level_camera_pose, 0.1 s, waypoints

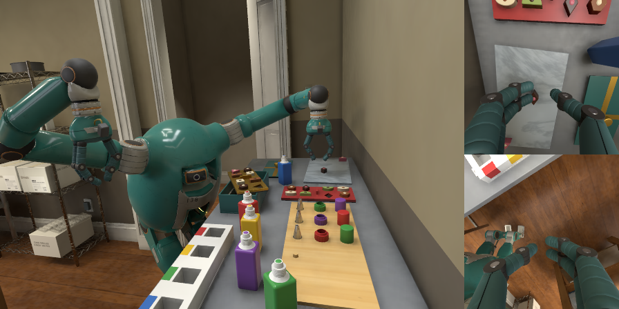R -328 181 631, 0 100 0, -65 0 -76, 12, tips 0 -15 145, 12 14 146, -12 14 147. L 314 289 1047, 0 100 -2, -96 0 28, 26, tips 0 22 146, 12 -21 147, -12 -21 147. Base. Camera 378, -2 23 97, 100 9 0
R418545408500600500435500424012t500500500i500500500m500500500 L579572512500600498404500528026t500500500i500500500m500500500 B500500500

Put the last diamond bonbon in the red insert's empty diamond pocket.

R418545408500600499435500424011 L585577521500600499404500527027t500499500i500499500
